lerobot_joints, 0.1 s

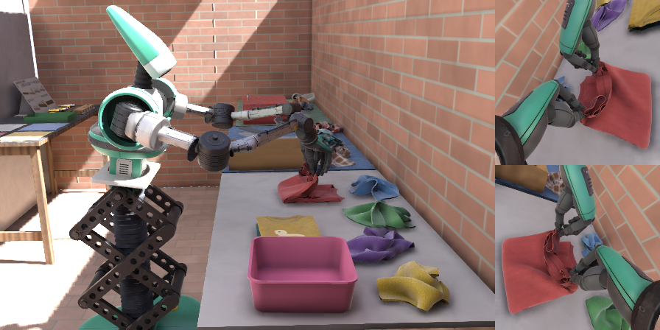R joints 79 23 -61 67 72 -64 -12, 655 -53 111, 0 0 -100, 67 74 0, 0, tips 16 41 125, 22 52 126, 4 49 125, -13 47 121, -28 49 110. L joints 77 25 -60 70 70 -65 -8, 652 65 110, -1 0 -100, -72 70 1, 0, tips 14 -38 125, 22 -49 125, 8 -47 125, -12 -47 122, -28 -49 109. Torso joints 223. Base. Camera 425 -1720 600, 0 96 -27, 100 0 -2
{"right_j1.pos": 78.8, "right_j2.pos": 23.4, "right_j3.pos": -61.4, "right_j4.pos": 67.1, "right_j5.pos": 72.1, "right_j6.pos": -64.3, "right_j7.pos": -11.9, "right_grip.pos": 0, "right_thumb_x.pos": 16.0, "right_thumb_y.pos": 41.0, "right_thumb_z.pos": 125.0, "right_index_x.pos": 22.4, "right_index_y.pos": 52.1, "right_index_z.pos": 126.2, "right_middle_x.pos": 3.6, "right_middle_y.pos": 49.0, "right_middle_z.pos": 125.5, "right_ring_x.pos": -12.8, "right_ring_y.pos": 47.1, "right_ring_z.pos": 121.4, "right_little_x.pos": -27.9, "right_little_y.pos": 48.5, "right_little_z.pos": 109.6, "left_j1.pos": 77.5, "left_j2.pos": 25.2, "left_j3.pos": -60.2, "left_j4.pos": 69.9, "left_j5.pos": 69.5, "left_j6.pos": -65.2, "left_j7.pos": -7.7, "left_grip.pos": 0, "left_thumb_x.pos": 14.5, "left_thumb_y.pos": -38.2, "left_thumb_z.pos": 124.9, "left_index_x.pos": 21.7, "left_index_y.pos": -49.1, "left_index_z.pos": 125.3, "left_middle_x.pos": 7.5, "left_middle_y.pos": -47.2, "left_middle_z.pos": 124.7, "left_ring_x.pos": -12.2, "left_ring_y.pos": -46.6, "left_ring_z.pos": 121.9, "left_little_x.pos": -27.9, "left_little_y.pos": -49.2, "left_little_z.pos": 109.2, "t1.pos": 222.5, "forward.pos": 0.0, "left.pos": 0.0, "turn_left.pos": 0.0}

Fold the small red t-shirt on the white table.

{"right_j1.pos": 78.5, "right_j2.pos": 19.7, "right_j3.pos": -61.4, "right_j4.pos": 59.3, "right_j5.pos": 72.3, "right_j6.pos": -61.7, "right_j7.pos": -16.5, "right_grip.pos": 0, "right_thumb_x.pos": 20.5, "right_thumb_y.pos": 80.3, "right_thumb_z.pos": 102.8, "right_index_x.pos": 17.9, "right_index_y.pos": 26.3, "right_index_z.pos": 113.9, "right_middle_x.pos": 5.0, "right_middle_y.pos": 38.2, "right_middle_z.pos": 119.1, "right_ring_x.pos": -12.8, "right_ring_y.pos": 47.3, "right_ring_z.pos": 121.4, "right_little_x.pos": -27.8, "right_little_y.pos": 49.1, "right_little_z.pos": 109.5, "left_j1.pos": 77.2, "left_j2.pos": 21.9, "left_j3.pos": -60.2, "left_j4.pos": 62.6, "left_j5.pos": 69.6, "left_j6.pos": -62.5, "left_j7.pos": -12.1, "left_grip.pos": 0, "left_thumb_x.pos": 20.3, "left_thumb_y.pos": -77.7, "left_thumb_z.pos": 103.4, "left_index_x.pos": 18.2, "left_index_y.pos": -26.7, "left_index_z.pos": 114.1, "left_middle_x.pos": 4.8, "left_middle_y.pos": -37.9, "left_middle_z.pos": 119.2, "left_ring_x.pos": -12.2, "left_ring_y.pos": -47.0, "left_ring_z.pos": 121.5, "left_little_x.pos": -27.6, "left_little_y.pos": -50.0, "left_little_z.pos": 109.1, "t1.pos": 222.5, "forward.pos": 0.0, "left.pos": 0.0, "turn_left.pos": 0.0}
